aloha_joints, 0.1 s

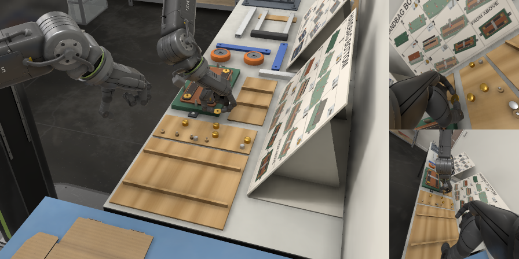R joints 114 70 -104 118 107 -57 -8, 457 -206 205, 0 1 -100, 57 82 1, 39, tips 13 4 97, 13 74 98, 5 37 63, -8 34 55, -18 33 50. L joints 104 19 -125 101 57 -67 113, 552 69 34, 0 0 -100, -96 -30 0, 8, tips 14 -24 91, 15 -53 91, 5 -38 53, -9 -35 47, -19 -35 43. Torso joints 647. Base. Camera 794 -787 663, -27 75 -61, 95 32 -2
[1.814, 0.331, -2.186, 1.769, 0.998, -1.162, 1.974, 0.10, 0.014, -0.024, 0.091, 0.015, -0.053, 0.091, 0.005, -0.038, 0.053, -0.009, -0.035, 0.047, -0.019, -0.035, 0.043, 1.995, 1.222, -1.809, 2.066, 1.866, -0.998, -0.147, 0.48, 0.013, 0.004, 0.097, 0.013, 0.074, 0.098, 0.005, 0.037, 0.063, -0.008, 0.034, 0.055, -0.018, 0.033, 0.050, 0.647, 0.000, 0.000, 0.000]

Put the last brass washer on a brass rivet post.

[1.835, 0.407, -2.208, 1.852, 0.948, -1.119, 1.937, 0.00, 0.015, -0.030, 0.089, 0.016, -0.048, 0.090, 0.005, -0.037, 0.053, -0.008, -0.035, 0.048, -0.018, -0.035, 0.043, 1.995, 1.222, -1.809, 2.066, 1.865, -0.998, -0.146, 0.49, 0.013, 0.004, 0.096, 0.013, 0.074, 0.098, 0.005, 0.037, 0.063, -0.008, 0.034, 0.055, -0.018, 0.033, 0.049, 0.647, 0.000, 0.000, 0.000]
